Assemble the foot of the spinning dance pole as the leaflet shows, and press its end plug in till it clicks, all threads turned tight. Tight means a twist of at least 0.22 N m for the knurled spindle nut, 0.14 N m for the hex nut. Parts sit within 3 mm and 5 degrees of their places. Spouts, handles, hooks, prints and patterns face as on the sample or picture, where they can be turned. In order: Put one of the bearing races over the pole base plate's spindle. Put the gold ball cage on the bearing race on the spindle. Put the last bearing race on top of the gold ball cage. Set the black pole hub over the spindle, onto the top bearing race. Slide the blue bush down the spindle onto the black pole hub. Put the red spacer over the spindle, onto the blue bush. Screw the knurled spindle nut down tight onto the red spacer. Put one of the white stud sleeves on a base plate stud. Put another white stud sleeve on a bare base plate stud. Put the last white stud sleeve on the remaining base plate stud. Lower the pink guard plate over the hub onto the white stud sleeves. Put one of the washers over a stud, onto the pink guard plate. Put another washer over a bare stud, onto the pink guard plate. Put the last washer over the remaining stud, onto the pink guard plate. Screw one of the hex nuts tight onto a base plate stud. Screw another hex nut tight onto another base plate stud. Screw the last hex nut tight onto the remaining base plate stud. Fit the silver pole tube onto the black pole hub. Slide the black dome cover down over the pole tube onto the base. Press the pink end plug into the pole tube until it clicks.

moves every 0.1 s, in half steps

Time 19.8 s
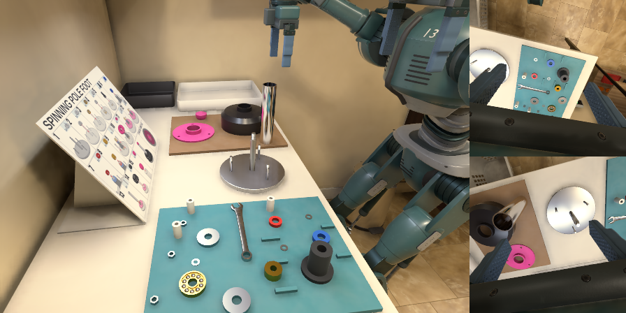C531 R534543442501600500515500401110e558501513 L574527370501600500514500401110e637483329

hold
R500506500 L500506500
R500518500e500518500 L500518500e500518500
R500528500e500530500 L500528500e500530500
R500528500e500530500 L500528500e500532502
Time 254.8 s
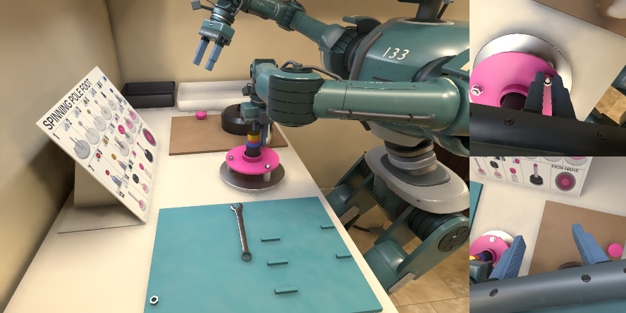C531 R479553466459587472443500582066e553524534 L522603436500600500598500517012e528539362

L498500500500520500510
L498500500500460500509
L500500500500412500500
L502500500500388500500
L502500500500382500500
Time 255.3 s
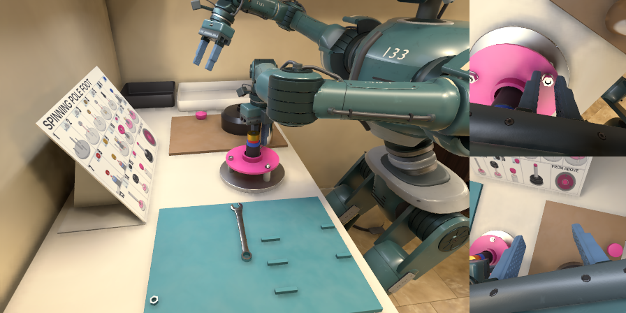C531 R479553466459587472443500582066e553524534 L522603436500600500584500554021e528539362

L500500500500382500500
L500500500502382500500
L500500500502382502500
L500500498500384500500
L500500500500384500500
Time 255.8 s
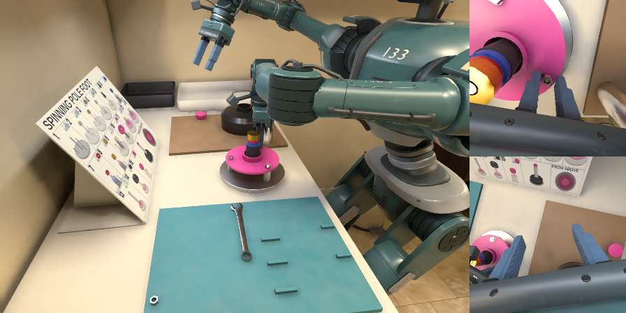C531 R479553466459587472443500582066e553524534 L522603436500600500495500600021e528538362

L498500500500390500500
L500500500500428500500
hold
hold
hold
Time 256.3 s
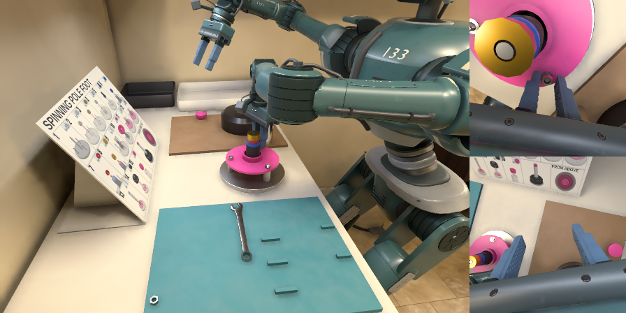C531 R479553466459587472443500582066e553524534 L522603436500600500446500584021e528538362

L500500500500546500479
L500500500500594500500
L500500500500616500500
L498500502500616500500
L500500502498616500500
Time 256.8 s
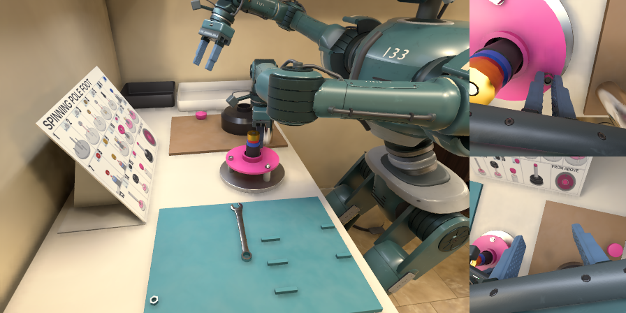C531 R479553466459587472443500582066e553524534 L522603435500600500516500599012e528538362

L500500502500618500500
L500500502500618500500
L500500500500618500500
L500500500500618500500
L500500500500610500500
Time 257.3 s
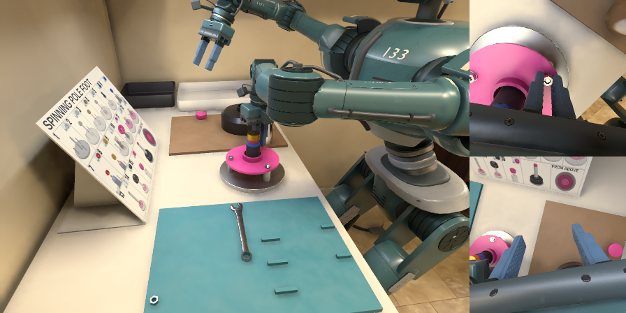C531 R479553466459587472443500582066e553524534 L522603436500600500593500536012e528539362

L498500500500570500500
L498500500500520500510
L498500500500458500509
L500500500500410500500
L500500500500388500500
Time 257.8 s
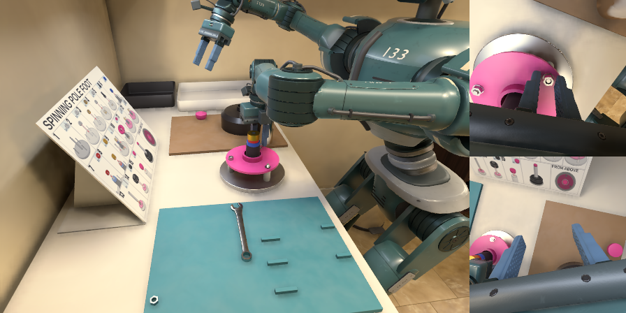C531 R479553466459587472443500582066e553524534 L521603435500600500597500526021e528539362

L500500500500384500500
L500500500500382500500
L500500500500382500500
L500500500500382500500
L500500500500384502500
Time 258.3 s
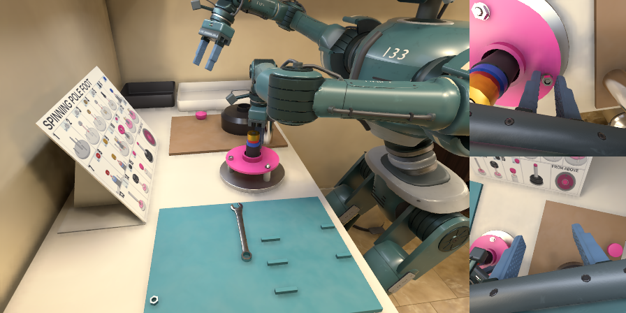C531 R479553466459587472443500582066e553524534 L521603436501600500516500599021e528538362

L502500500500384502500
L502500500502390500500
L500500500502428500500
L500500500500472500500
hold
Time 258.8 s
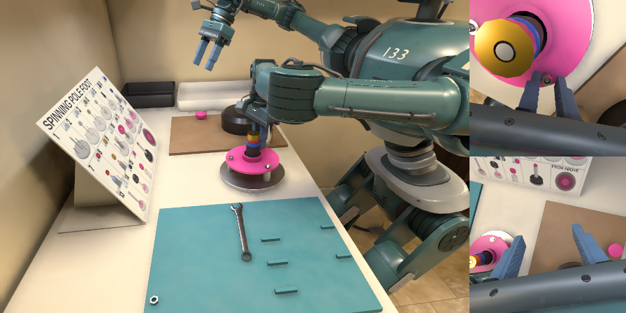C531 R479553466459587472443500582066e553524534 L522603436500600500446500584021e528538362

hold
L500500500500546500479
L500500500500594500500
L500500500500616500500
L500500502498618500500
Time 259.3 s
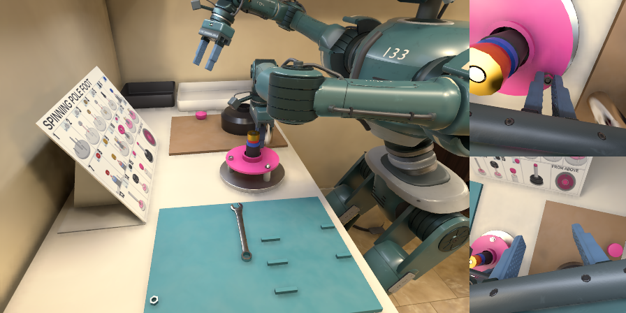C531 R479553466459587472443500582066e553524534 L522603435500600500495500600012e528538362

L500500502498618500500
L500500502500618500500
L500500502500616500500
L500500502500616500500
L500500502500618500500
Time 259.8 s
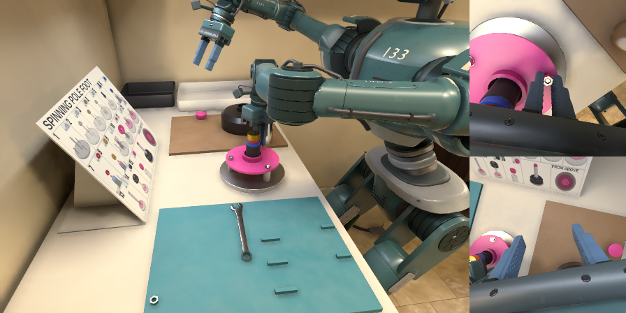C531 R479553466459587472443500582066e553524534 L522603435500600500584500555012e528538362

L500500502498610500500
L500500502498570500500
L500500502500520500510
L500500502502460500509
L500500502502412500500
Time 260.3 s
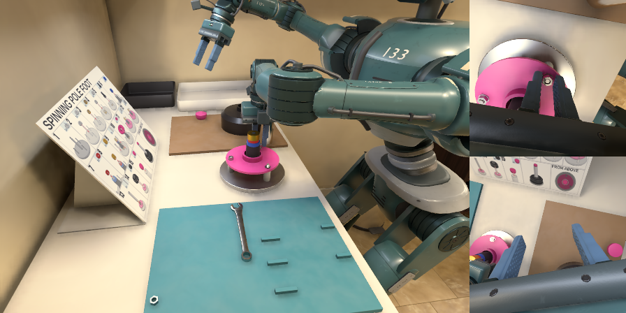C531 R479553466459587472443500582066e553524534 L522603436500600500599500517021e528539362

L498500500500386500500
L498500498500382500500
L500500498500382500500
L500500500500384500500
L500500500500384500500
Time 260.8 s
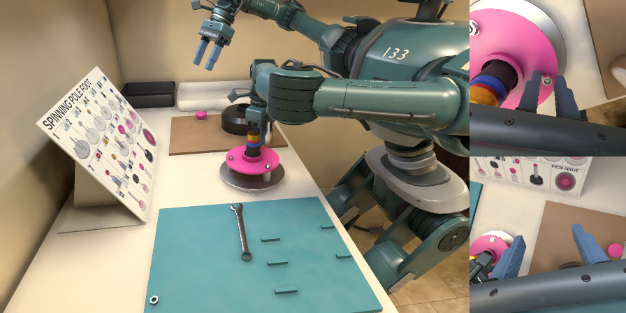C531 R479553466459587472443500582066e553524534 L522603436500600500537500593021e528538362

L500500500500382500500
L500500500502382500500
L500500500502390500500
L500500500500430500500
L502500500500472500500
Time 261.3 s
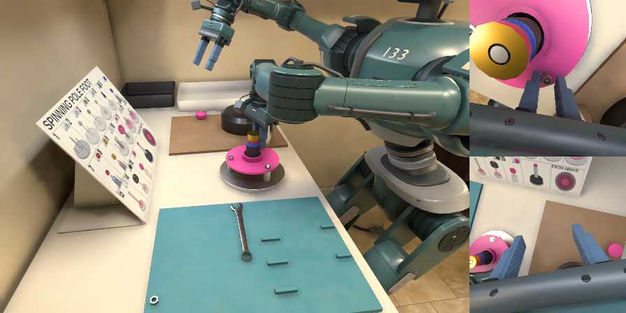C531 R479553466459587472443500582066e553524534 L521603436500600500448500585021e528538362

hold
L500500500
L500500500500508500479
L500500500498546500500
L500500500498590500500
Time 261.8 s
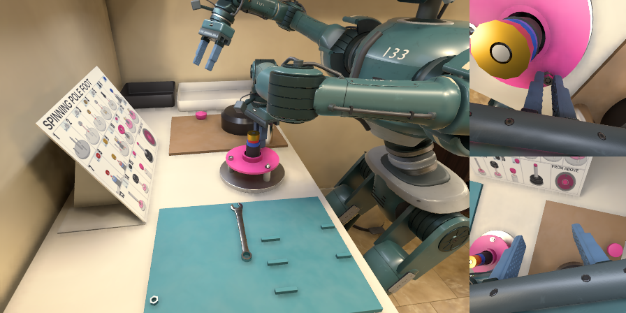C531 R479553466459587472443500582066e553524534 L522603435500600500457500590013e528537362

L500500502500612500500
L500500502500618500500
L500500502500618500500
L500500502500618500500
L500500502500618500500
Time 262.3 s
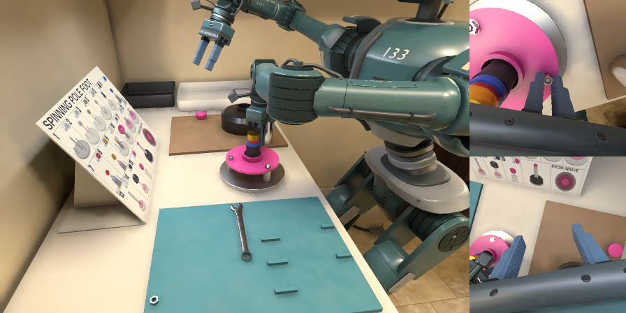C531 R479553466459587472443500582066e553524534 L522603435500600500555500584012e528538362

L500500502500618500500
L500500502498616500500
L500500502498610500500
L500500502500572500500
L500500502500520500510
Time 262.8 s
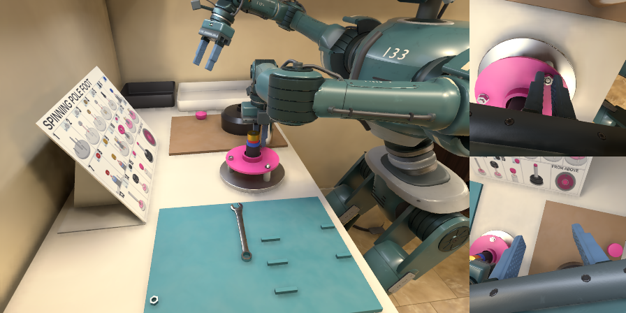C531 R479553466459587472443500582066e553524534 L522603435500600500600500507012e528538362

L500500502500458500509
L500500500500410500500
L500500500502388500500
L500500500502384500500
L500500500500382500500
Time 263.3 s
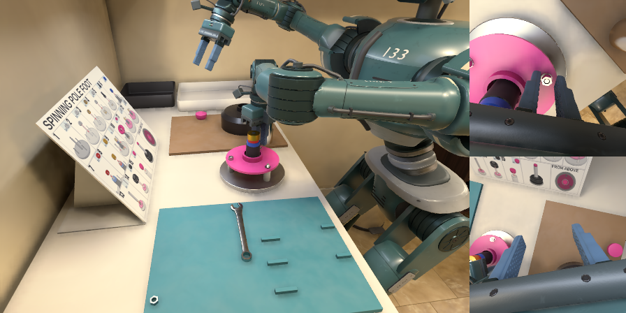C531 R479553466459587472443500582066e553524534 L522603436500600500571500570021e528538362

L500500500500382500500
L500500500500382500500
L500500500500382500500
L500500500500384500500e498506498
L500500500500392500500
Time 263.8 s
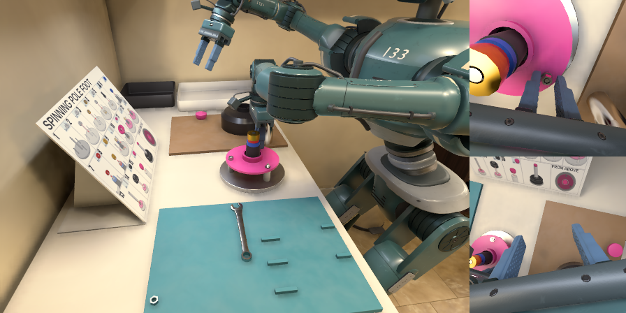C531 R479553466459586472443500582066e553523534 L522603436500600500475500597021e528538362

L500502498500430500500
L500502500500470500500
L500500500
hold
L500500500500510500479
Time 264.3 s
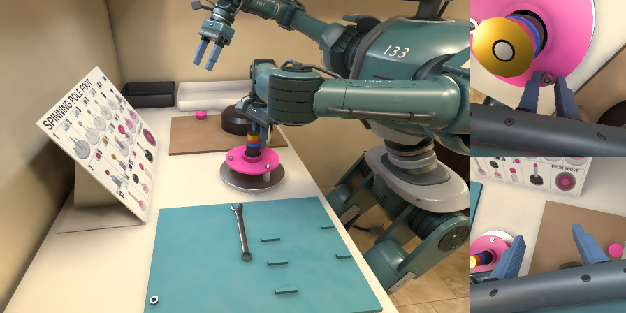C531 R479553466459587472443500582066e553523534 L522603436501600500446500584021e528539362

L500500500500548500500
L498500500500590500500
L498500502500612500500
L498500502500616500500
L498500502500616500500
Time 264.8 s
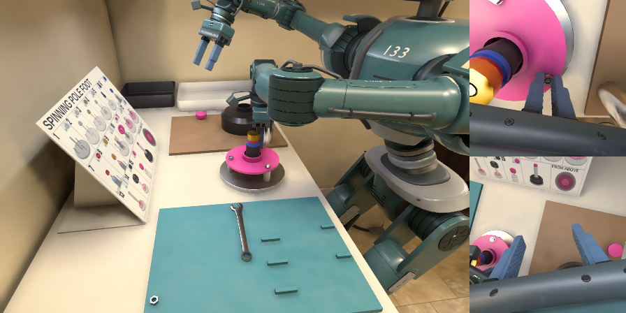C531 R479553466459586472443500582066e553523534 L522603435501600500516500599012e528539362

L498500502500616500500
L498500502500618500500
L498500502500618500500
L498500502500618500500
L498500502500610500500
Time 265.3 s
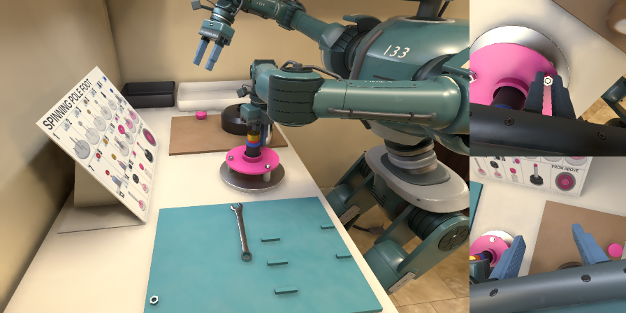C531 R479553466459586472443500582066e553523534 L522603435500600500593500536012e528539362

L498500502500570500500
L498500502500520500510
L498500502500458500509
L500500502500410500500
L500500500502388500500
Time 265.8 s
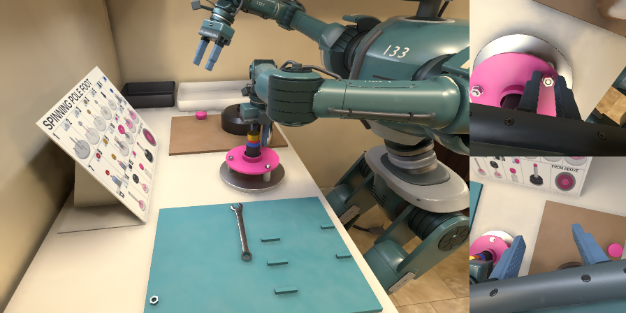C531 R479553466459587472443500582066e553523534 L521604436501600500593500536021e528539362

L500500500502384502500
L500500500500382500500
L500500500500382500500
L500500500500382500500
L500500500500384500500
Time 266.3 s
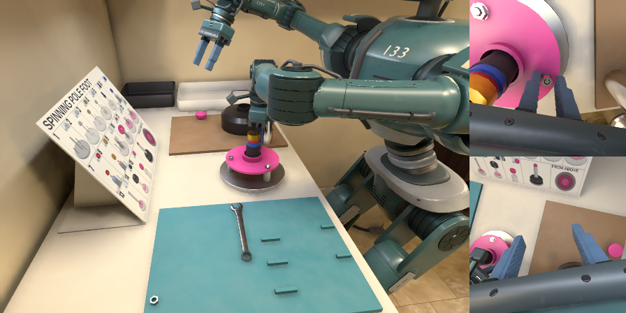C531 R479553466459587472443500582066e553523534 L521603436500600500516500599021e528538362

L500500500500384500500
L500500500500390500500
L500500500500428500500
hold
hold
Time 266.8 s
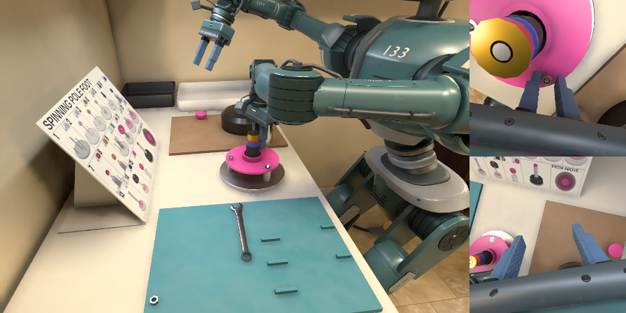C531 R479553466459587472443500582066e553523534 L521603436501600500446500584021e528538362

hold
L500500500500546500479
L500500498500592500500
L500500498500616500500
L500500502500618500500
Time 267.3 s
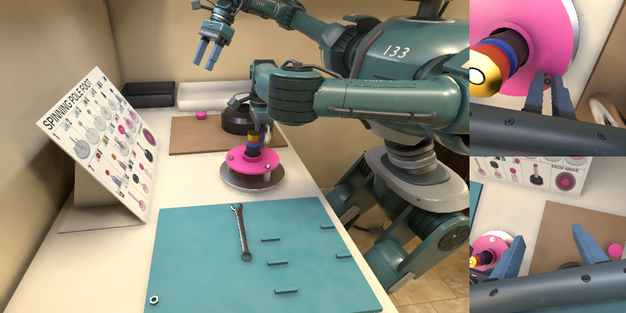C531 R479553466459587472443500582066e553523534 L521603435500600500495500600012e528538362

L500500500500618500500
L500500500500616500500
L500500500498616500500
L500500500498616500500
L500500500498616500500
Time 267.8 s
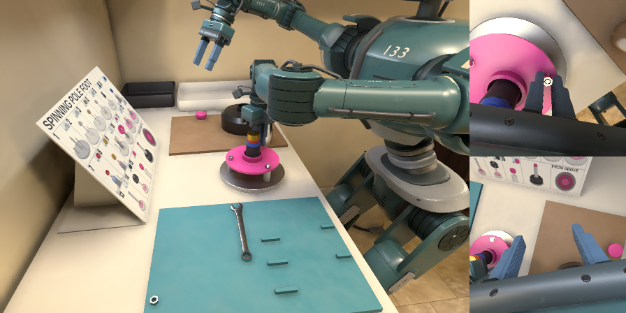C531 R479553466459587472443500582066e553523534 L522604436500600500584500555012e528539362

L500500500500610500500
L498500500500572500500
L498500500500520500510
L498500500500458500509
L500500500500410500500
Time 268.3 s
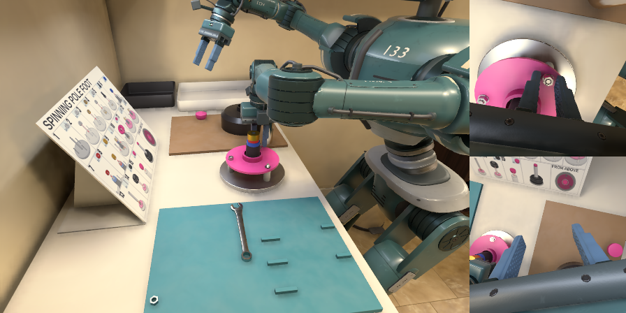C531 R479553466459587472443500582066e553523534 L521604436500600500599500510021e528539362

L500500500500388500500
L500500500500384500500
L500500500500382500500
L500500500500382502500
L500500500500382502500
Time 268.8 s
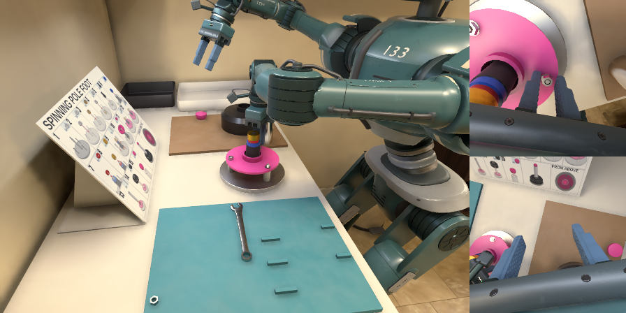C531 R479553466459587472443500582066e553523534 L521604436501600500545500589021e528538362

L502500500502384500500
L502500500502384500500
L500500500500390500500
L500500500500428500500
hold
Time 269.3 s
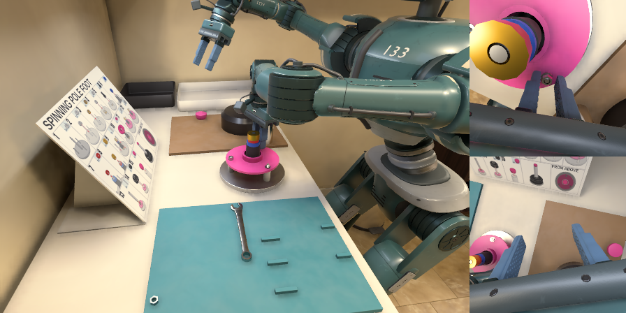C531 R479553466459587472443500582066e553523534 L522604436500600500447500585021e528538362

hold
hold
L500500500500546500479
L500500500500594500500
L500500500498616500500
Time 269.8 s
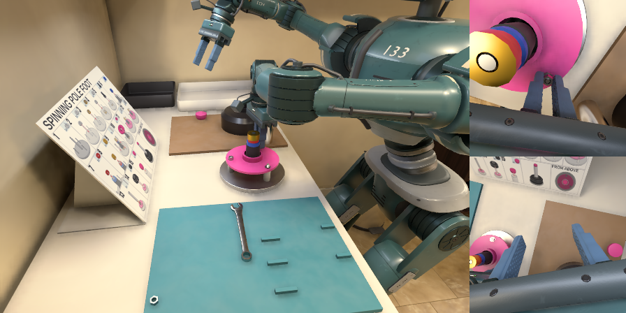C531 R479553466459587472443500582066e553523534 L522604435500600500474500597013e528538362

L500500500498616500500
L500500500500618500500
L500500500500618500500
L500500500498618500500
L500500500498618500500
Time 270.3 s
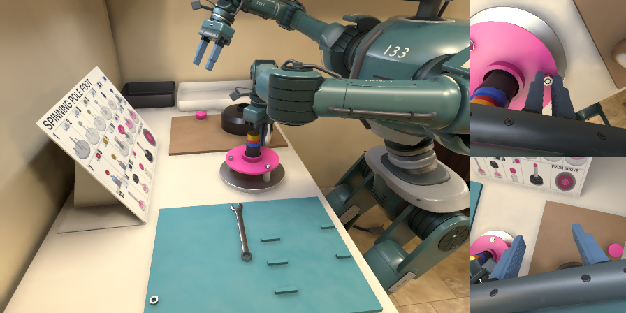C531 R479553466459587472443500582066e553523534 L522604435500600500571500571012e528538362

L498500500498618500500
L498500500498610500500
L498500500498570500500
L498500500500520500510
L498500500500458500509
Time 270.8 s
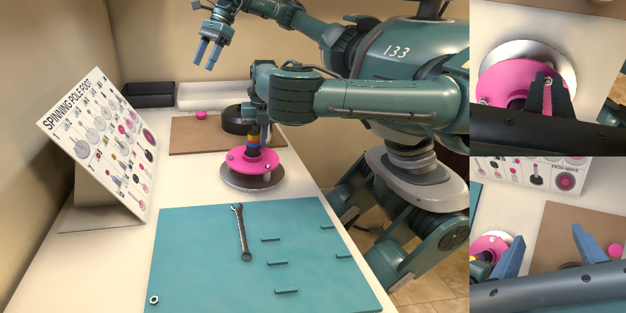C531 R479553466459586472443500582066e553523534 L522604436500600500600500507014e528539362

L500500500500410500500
L502500500500388500500
L500500500500384500500
L500500500500382500500
L500500500500382500500
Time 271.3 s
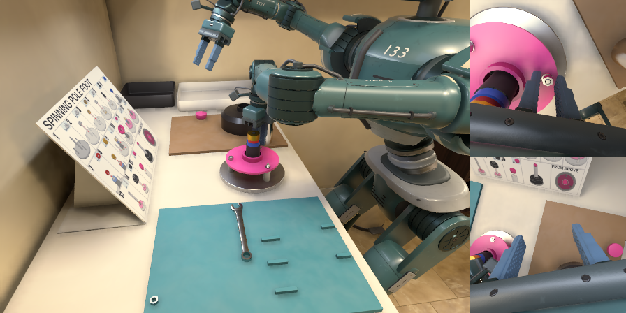C531 R479553466459587472443500582066e553523534 L521604436501600500555500584021e528538362

L500500500500384502500
L500500500500384502500
L500500500502382500500
L500500500502390500500
L500500500500430500500
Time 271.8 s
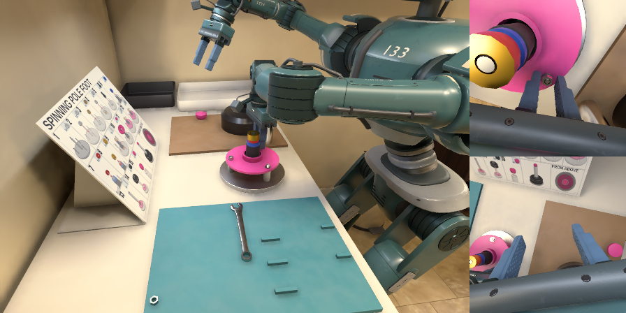C531 R479553466459587472443500582066e553523534 L521604435500600500465500594021e528538362

L500500500500472500500
hold
hold
L500500500500548500479
L500500500498594500500
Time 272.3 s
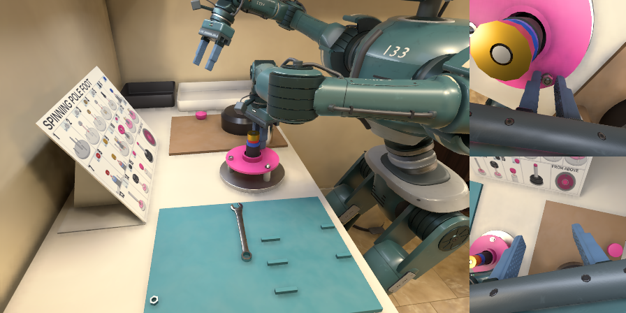C531 R479553466459587472443500582066e553523534 L521604435500600500456500590016e528538362

L500500500498616500500
L500500500500616500500
L500500500500616500500
L500500500498618500500
L500500500498618500500
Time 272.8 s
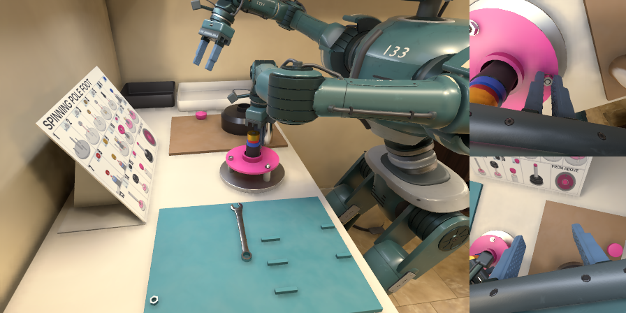C531 R479553466459587472443500582066e553523534 L522604436500600500555500584012e528538362

L500500500498616500500
L500500500498616500500
L498500500498610500500
L498500500498572500500
L498500500500520500510
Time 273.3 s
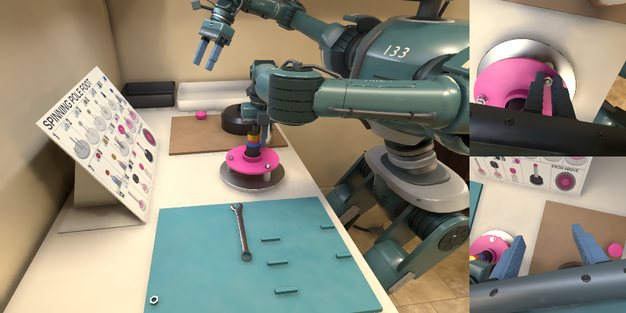C531 R479553466459586472443500582066e553523534 L522604436500600500599500510012e528538362

L498500500500458500509
L498500500500410502500
L500500500500388500500
L500500500500384500500
L500500500500382500500
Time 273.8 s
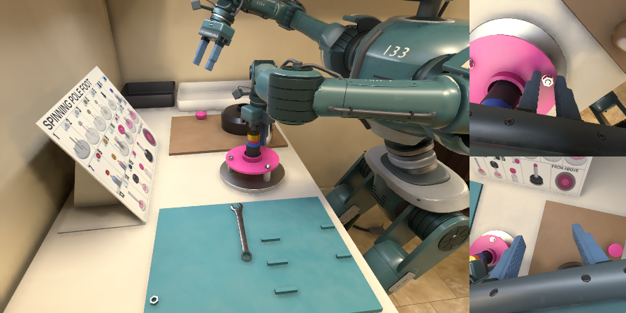C531 R479553466459587472443500582066e553523534 L521604436500600500571500570021e528538362

L500500500500382500500
L500500500502382500500e498506498
L500500500502382502500
L500500500500384500500
L500500500500392500500
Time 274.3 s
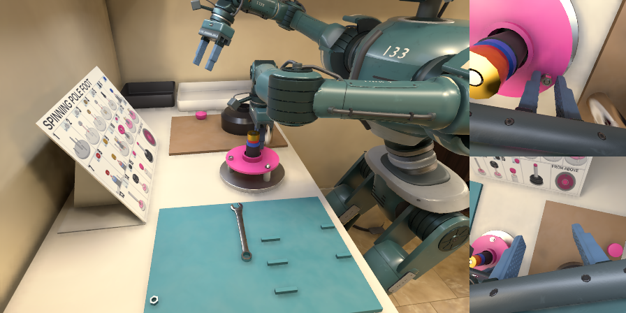C531 R479553466459587472443500582066e553523534 L521604436500600500475500597021e528539362

L500500498500430500500
L502500498500472500500
L500500500500494500500
hold
hold
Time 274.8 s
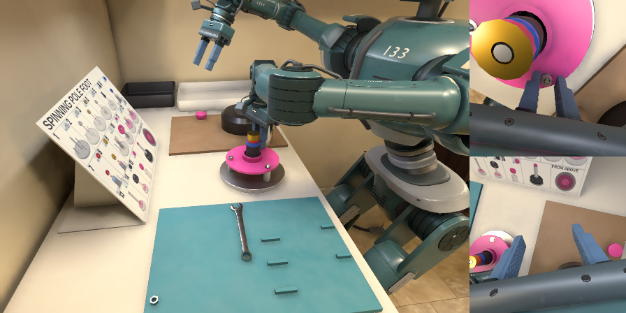C531 R479553466459586472443500582066e553523534 L521604436500600500446500584021e528538362

L500500500500548500479
L500500500500594500500
L500500500498616500500
L500500502500616500500
L500500502500618500500
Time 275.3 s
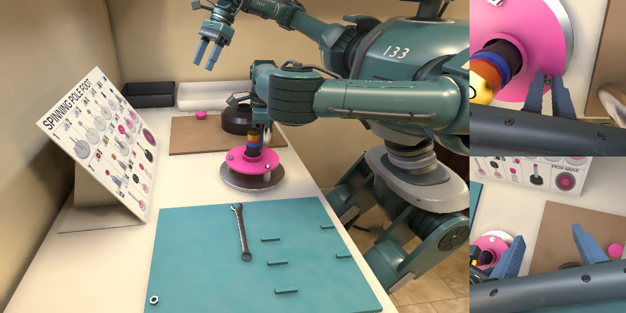C531 R479553466459587472443500582066e553523534 L521604435500600500516500599013e528539362

L500500502500618500500
L500500500498616500500
L500500500498616500500
L500500500498618500500
L500500500500610500500
